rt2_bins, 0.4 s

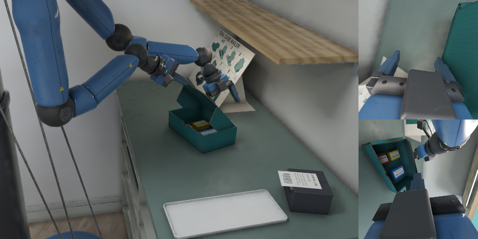R 520 39 234, 80 27 -54, 51 17 84, 0. L 723 104 93, 46 -20 -86, -87 -29 -40, 93. Base. Camera 159 -1195 735, 24 86 -45, 97 -25 5

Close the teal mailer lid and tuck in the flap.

0 129 128 115 128 128 128 255 128 128 128 128 128 128 1 128 128 128
